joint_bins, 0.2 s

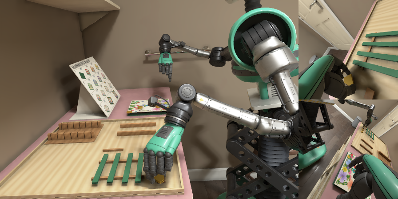R joints 56 52 -30 95 101 -103 -69, 465 -244 138, -1 -1 -100, -26 97 -1, 53, tips 15 0 124, 15 93 125, 6 43 74, -10 40 66, -21 39 59. L joints -20 28 37 130 9 -90 53, 325 526 24, 3 4 -100, -40 -92 -5, 16, tips 15 -26 125, 15 -69 125, 7 -44 75, -10 -41 66, -22 -39 60. Torso joints 202. Base. Camera 150 1081 385, 31 -92 -26, -95 -30 -7

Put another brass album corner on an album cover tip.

128 128 128 128 128 128 128 141 128 128 128 128 128 128 128 128 128 128 128 128 128 128 128 128 128 128 128 128 128 128 26 128 126 128 128 130 128 128 128 128 128 128 128 128 128 128 128 128 128 128
